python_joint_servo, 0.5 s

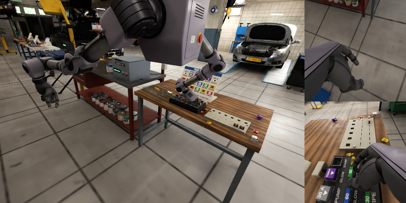R joints -45 35 97 18 -91 -131, -18 -576 76, -8 -65 -76, -91 36 -22, 12, tips 14 29 124, 22 67 125, 5 45 62, -12 43 55, -28 40 51. L joints 55 -1 32 6 -90 -46, 598 259 217, -46 34 -82, -51 65 56, 24, tips 15 -20 124, 23 -73 125, 5 -44 74, -11 -40 66, -27 -38 59. Torso joints 664. Base. Camera -241 600 631, 43 -78 -46, -87 -50 4
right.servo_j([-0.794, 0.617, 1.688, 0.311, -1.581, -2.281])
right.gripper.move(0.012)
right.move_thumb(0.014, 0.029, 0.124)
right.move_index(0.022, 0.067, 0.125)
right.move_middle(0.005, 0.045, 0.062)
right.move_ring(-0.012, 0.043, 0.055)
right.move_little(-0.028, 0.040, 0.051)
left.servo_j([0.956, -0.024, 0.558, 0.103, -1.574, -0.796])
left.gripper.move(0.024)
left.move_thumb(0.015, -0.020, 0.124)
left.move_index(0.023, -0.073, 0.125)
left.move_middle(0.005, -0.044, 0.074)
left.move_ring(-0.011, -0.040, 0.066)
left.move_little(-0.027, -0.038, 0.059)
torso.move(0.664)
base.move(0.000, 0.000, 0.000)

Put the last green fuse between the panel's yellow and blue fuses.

right.servo_j([-0.678, 0.576, 1.587, 0.293, -1.706, -2.401])
right.gripper.move(0.000)
right.move_thumb(0.017, 0.040, 0.121)
right.move_index(0.021, 0.056, 0.122)
right.move_middle(0.005, 0.045, 0.063)
right.move_ring(-0.012, 0.043, 0.056)
right.move_little(-0.027, 0.040, 0.051)
left.move_thumb(0.014, -0.019, 0.124)
left.move_middle(0.005, -0.044, 0.075)
left.move_ring(-0.011, -0.040, 0.067)
